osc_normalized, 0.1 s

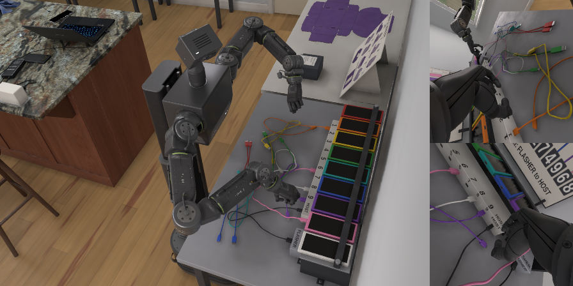R 458 -193 90, 2 -6 -100, 94 34 0, 12, tips 14 22 90, 14 56 91, 5 37 63, -8 34 56, -18 33 50. L 369 257 139, 35 0 -94, 0 100 0, 16, tips 14 -19 91, 14 -59 92, 5 -37 62, -8 -34 55, -18 -33 50. Base. Camera 712 -1091 1370, -35 61 -71, 91 39 -11

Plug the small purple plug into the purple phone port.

[0.006, -0.005, -0.059, 0.014, 0.007, -0.046, 0.70, 0.000, 0.000, 0.000, 0.000, 0.000, 0.000, 0.000, 0.000, 0.000, 0.000, 0.000, 0.000, 0.000, 0.000, 0.000, 0.000, 0.000, 0.000, 0.000, 0.000, 0.000, 0.61, 0.000, 0.000, 0.000, 0.000, 0.000, 0.000, 0.000, 0.000, 0.000, 0.000, 0.000, 0.000, 0.000, 0.000, 0.000, 0.000, 0.000, 0.000]
